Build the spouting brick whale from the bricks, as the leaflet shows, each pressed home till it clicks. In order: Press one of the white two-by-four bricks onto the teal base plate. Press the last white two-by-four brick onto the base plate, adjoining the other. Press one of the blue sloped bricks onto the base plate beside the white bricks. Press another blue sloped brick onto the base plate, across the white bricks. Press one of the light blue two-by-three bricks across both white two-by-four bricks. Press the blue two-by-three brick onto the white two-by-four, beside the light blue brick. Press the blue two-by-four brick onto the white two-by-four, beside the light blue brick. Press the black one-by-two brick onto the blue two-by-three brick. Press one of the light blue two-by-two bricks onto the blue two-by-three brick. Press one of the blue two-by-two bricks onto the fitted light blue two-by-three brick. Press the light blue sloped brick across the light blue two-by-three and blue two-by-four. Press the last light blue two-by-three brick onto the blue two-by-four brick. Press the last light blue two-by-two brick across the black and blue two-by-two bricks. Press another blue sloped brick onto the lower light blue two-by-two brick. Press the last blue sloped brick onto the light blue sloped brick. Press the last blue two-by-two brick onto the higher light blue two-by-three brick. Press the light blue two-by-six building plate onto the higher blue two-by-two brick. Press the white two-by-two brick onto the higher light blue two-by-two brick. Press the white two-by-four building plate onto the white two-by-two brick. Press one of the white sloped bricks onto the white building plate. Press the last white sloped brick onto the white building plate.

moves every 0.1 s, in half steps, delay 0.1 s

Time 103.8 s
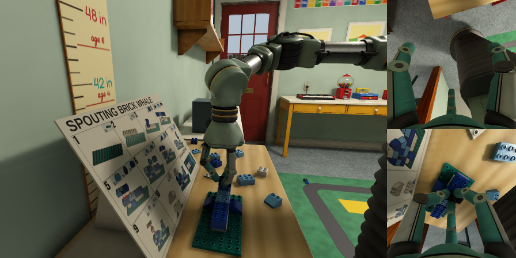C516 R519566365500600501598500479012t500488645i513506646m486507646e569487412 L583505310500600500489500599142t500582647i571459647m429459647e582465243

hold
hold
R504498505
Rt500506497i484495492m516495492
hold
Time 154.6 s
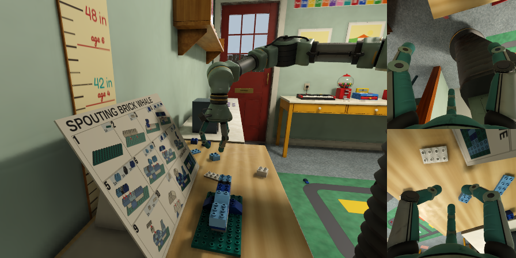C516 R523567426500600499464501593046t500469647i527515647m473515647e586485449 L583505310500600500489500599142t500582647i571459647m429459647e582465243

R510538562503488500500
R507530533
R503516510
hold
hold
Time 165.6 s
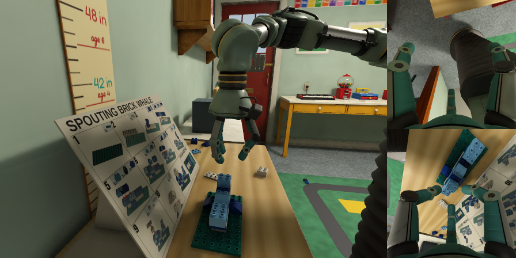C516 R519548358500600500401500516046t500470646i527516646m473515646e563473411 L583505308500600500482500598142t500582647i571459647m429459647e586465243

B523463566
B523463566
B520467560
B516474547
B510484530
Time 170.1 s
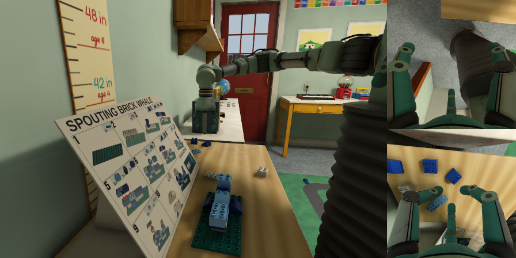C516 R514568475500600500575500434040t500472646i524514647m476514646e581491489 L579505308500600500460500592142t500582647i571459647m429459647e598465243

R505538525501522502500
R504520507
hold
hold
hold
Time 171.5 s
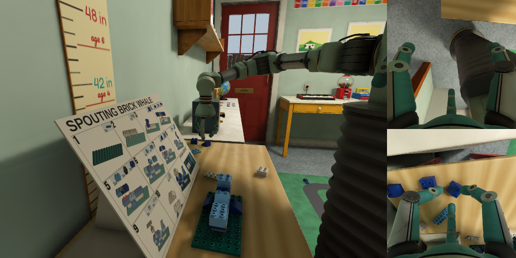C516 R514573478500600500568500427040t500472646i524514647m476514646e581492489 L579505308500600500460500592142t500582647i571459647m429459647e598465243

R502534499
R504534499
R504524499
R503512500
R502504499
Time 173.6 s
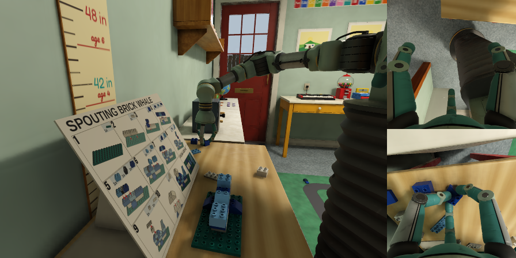C516 R514581478500600500568500427019t500491641i521506645m479505645e579493488 L579505308500600500460500592142t500582647i571459647m429459647e597465243

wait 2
R502486499
R503476497m521497490
R500454490500502500500i478496490
R498440478500506500500m522497490
R489428449500514500500
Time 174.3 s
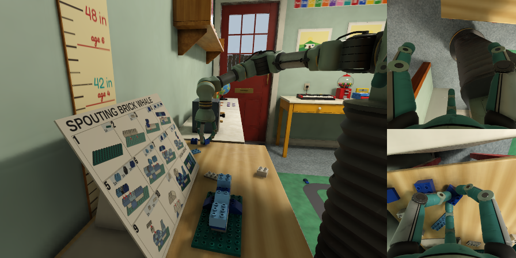C516 R514578478500600500568500427019t500491641i521506645m479506645e579492488 L579505308500600500460500592142t500582647i571459647m429459647e597465243

R482430419500522500500
R477436387502530499500i478497490
R476446367502534499500t500500501m522497490
R482456355503538500500m522498490e434484451
R488464350503540500500e429484445
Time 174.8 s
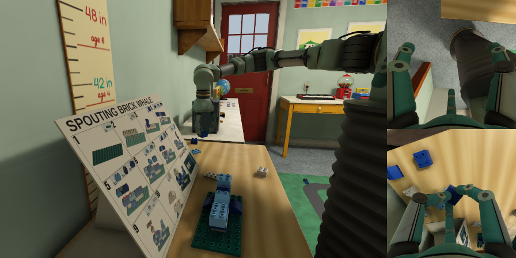C516 R510564461500600501555501417019t500491641i521506645m480506645e574489485 L579505308500600500460500592142t500582647i571459647m429459647e597465243

R495470349503540500500e432484442
R502476348501540502500i478497491e427490433
R509480347500540500500e429494429
R517482347500540500500e431498425
R523484349500540500500i477497490m522498490e432496416
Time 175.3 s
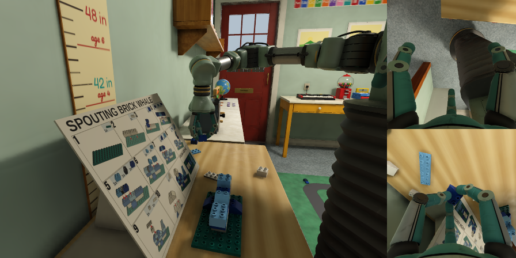C516 R509558425500600503526503404019t500491642i522506646m480506645e557486470 L579505308500600500460500592142t500582647i571459647m429459647e597465243

R529488349501540502500e435500414
R535490350501540502500i477498490
R539490352501538502500t500499500
R544494358501536502500
R547496368501534502500
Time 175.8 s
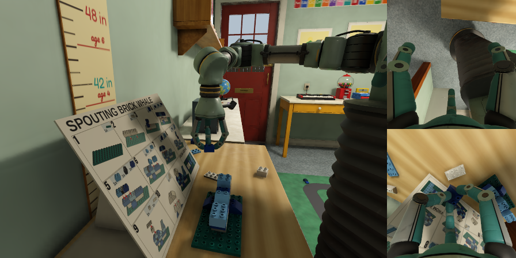C516 R515556393500600504498504400019t500491642i521507646m480507645e544487451 L579505308500600500460500592142t500582647i571459647m429459647e597465243

R544496386501530502500
R537498410500524500500
R526502440500516500500
R516506466
R509504485t500499501
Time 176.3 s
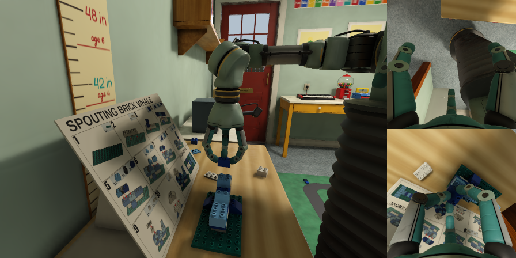C516 R522557373501600505479505402019t500491642i521507646m480507645e539489437 L579505308500600500460500592142t500582647i571459647m429459647e597465243

hold
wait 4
R501498502
hold
hold
R503502503496502501500i476498490
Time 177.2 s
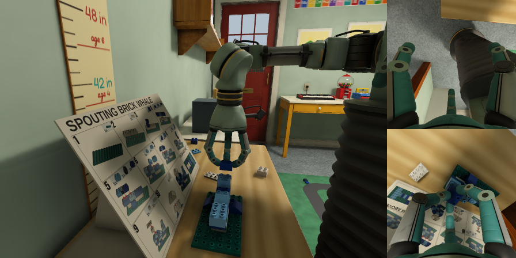C516 R522557372501600505479505402020t500490642i521507646m480507645e538489437 L579505308500600500460500592142t500582647i571459647m429459647e597465243

R501506504491504502500
R501514504
R501520502t500499500m523498490
R502524499
R502522496
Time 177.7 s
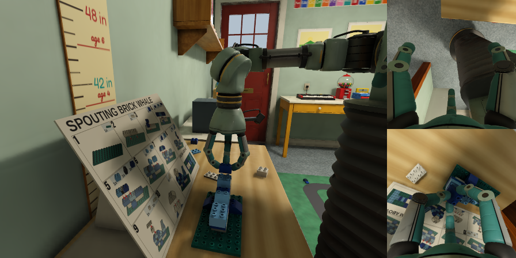C516 R522561372500600501477501403020t500490642i521507646m480507645e539493439 L579505308500600500460500592142t500582647i571459647m429459647e597465243

R502516496
R503510497t500504498i480494491m519494491
R502508499 L503498500
R503506500
Rt500502499m520495491
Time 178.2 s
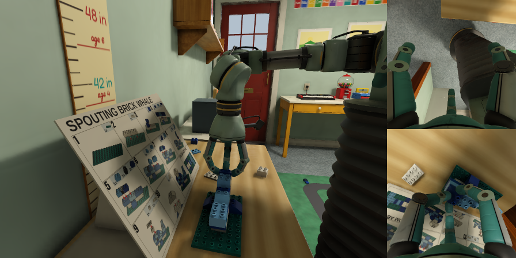C516 R522564372500600501477501403019t500491641i521506646m479506645e539495438 L579505308500600500460500592142t500582647i571459647m429459647e597465243

hold
R501500502500502500500
hold
Ri479496491m520496491
hold
R502504499507500499500
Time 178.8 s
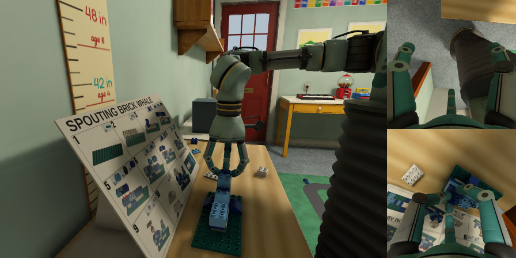C516 R522564372500600501476501403019t500491641i521506646m480506645e539495439 L579505308500600500460500592142t500582647i571459647m429459647e597465243

R502506496513500497500m521496491
R502508496517498496500t500501500
R502510496515500496500
R502512499513500497500i479497491
R502514499510500497500
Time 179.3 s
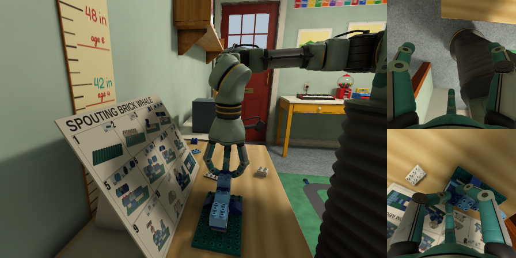C516 R522565371502599510477511403019t500491641i521506645m480505645e537493432 L579505308500600500460500592142t500582647i571459647m429459647e597465243

R503514500
R503514500m521497491
R503514500i479498491
Rm521498491
hold
Rt500502499i480496492m519496492
hold
Ri486496494m514496494
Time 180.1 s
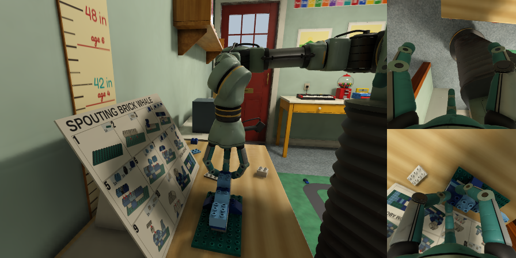C516 R522565371503599513477513404019t500490641i521504645m479504645e537493430 L579505308500600500460500592142t500582647i571459647m429459647e597465243

R501506502t500501500i495499499m505499499
R503498503t500499500i500501500m500501500
R503496503t500498500i502502500m499502500
Rt500497500i502503500m498503500
R503494500t500496501i503503500m497503500
Rt500487503i506508501m493508501
R504492499t500485504i505509501m495508501
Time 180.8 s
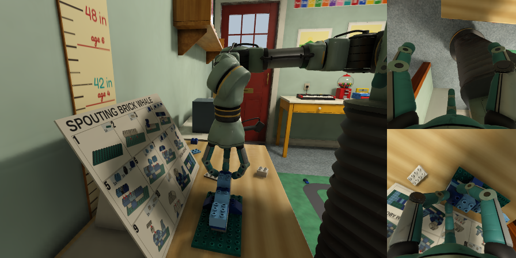C516 R522565371503599513477514404027t500486642i525507645m476507645e537492430 L579505308500600500460500592142t500582647i571459647m429459647e597465243

R503490500t500486504i501507501m498507501
R503482500
R501472502t500496501
R504460505498500501500
R505452512496500501500
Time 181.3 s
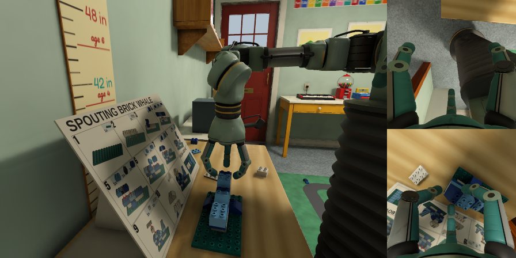C516 R522562371503599513477514404045t500470646i527515646m473515646e537490431 L579505308500600500460500592142t500582647i571459647m429459647e597465243

R509458534487500503500t500499500
R514470555481500505500
R514488558478500505500
R511498545483500504500e526508567
hold
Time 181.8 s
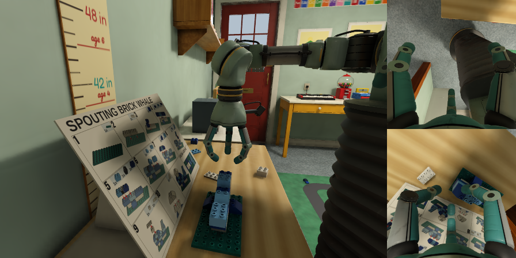C516 R524556378501600504477504403046t500469646i527515646m473515646e541489444 L579505308500600500460500592142t500582647i571459647m429459647e597465243

R504500507
hold
hold
hold
B499499501
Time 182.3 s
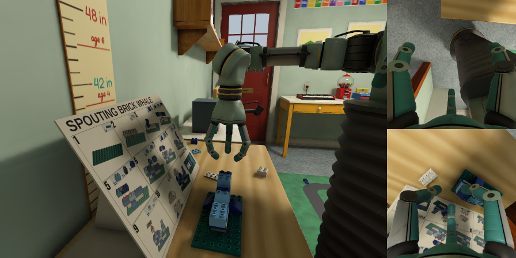C516 R524556381500600500477500403046t500469646i527515646m473515646e543489449 L579505308500600500460500592142t500582647i571459647m429459647e597465243

B495492507
B488479518
B481464529
B476455537
R503498513 B474452539
